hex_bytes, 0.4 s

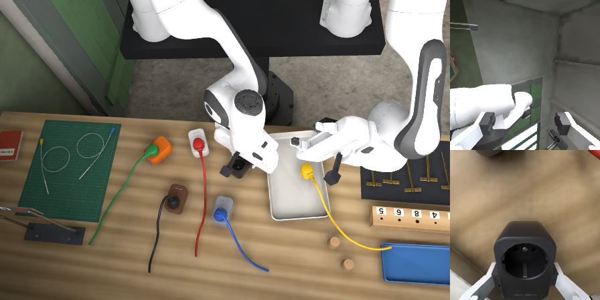R -32 1053 425, -8 99 -11, -81 0 58, 50. L 123 809 381, -87 -50 4, 50 -87 -2, 76. Camera 1083, -8 92 40, 100 9 0

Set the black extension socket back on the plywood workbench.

7FF8078078008008003408007FF8028008008000D1
